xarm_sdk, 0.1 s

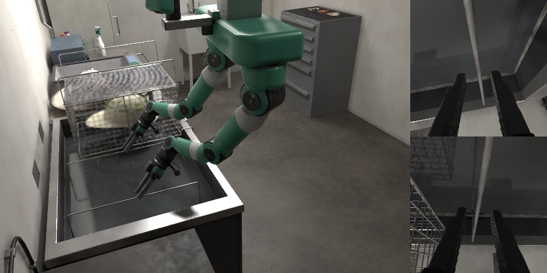R 423 -486 809, 68 11 -72, -9 99 7, 32. L 390 -106 810, 68 14 -72, -9 99 11, 32. Base. Camera 361 1061 1686, -19 -85 -49, -97 24 -6
right.set_servo_cartesian([423.3, -486.5, 808.5, 174.6, 43.6, -178.3])
right.set_gripper_position(340)
left.set_servo_cartesian([389.6, -106.2, 809.7, 171.3, 43.2, 179.4])
left.set_gripper_position(340)
base.move(0.0, 0.0, 0.0)

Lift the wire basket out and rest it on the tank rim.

right.set_servo_cartesian([448.9, -484.7, 781.5, 174.7, 43.5, -178.3])
right.set_gripper_position(216)
left.set_servo_cartesian([414.2, -101.7, 781.7, 171.4, 43.0, 179.4])
left.set_gripper_position(216)
base.move(0.1, 0.0, 0.0)
